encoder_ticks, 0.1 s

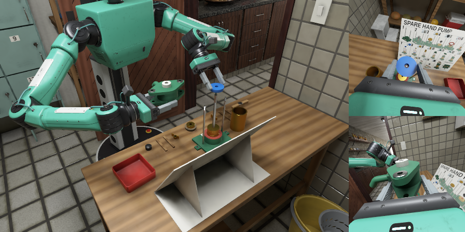R joints 42 56 -39 95 -32 53 -76, 627 -229 323, 21 98 1, 98 -21 -1, 76. L joints 72 22 -68 107 34 -87 -118, 667 2 295, 73 -16 -66, -22 -98 -1, 56. Torso joints 629. Base. Camera 1154 -720 768, -57 57 -59, 72 69 -3
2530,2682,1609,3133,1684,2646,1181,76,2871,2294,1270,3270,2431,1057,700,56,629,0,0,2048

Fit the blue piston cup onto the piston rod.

2529,2681,1611,3134,1687,2645,1181,60,2863,2295,1264,3269,2422,1064,703,46,629,0,0,2048
